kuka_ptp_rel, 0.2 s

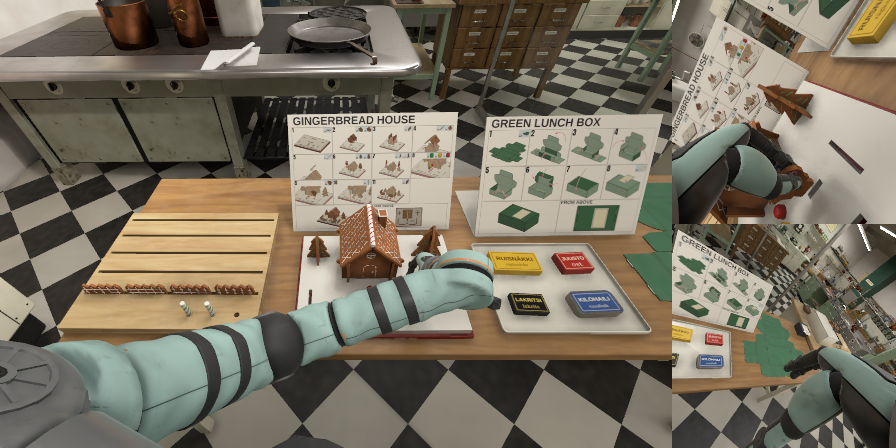R joints 129 107 -105 124 -126 98 -145, 395 -385 1277, -1 0 -100, 91 -42 -1, 81, tips 13 -10 103, 18 89 104, 3 90 105. L joints 42 -1 -42 79 30 -128 108, 490 24 930, -3 22 -98, -93 -36 -5, 1, tips 13 -31 105, 18 -45 106, 3 -46 105. Torso joints 353. Base. Camera 85 29 1487, 65 27 -71, 37 -93 -1

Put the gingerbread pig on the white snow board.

L: PTP_REL {A1 0.10, A2 -0.02, A3 -0.06, A4 -0.23, A5 -0.03, A6 0.19, A7 0.00}
L: GRIP(0.0)
